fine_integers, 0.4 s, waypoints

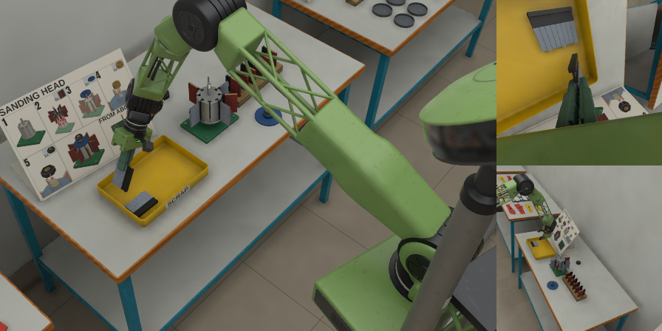R 864 376 81, -15 46 -87, -26 84 49, 5. Base. Camera -320 775 1506, 53 -38 -76, -56 -83 3
86429,37571,8109,4407,-29357,-7595,461,0,0,0

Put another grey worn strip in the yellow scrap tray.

86043,38522,5206,4082,-29401,-7849,0,6,-23,-2
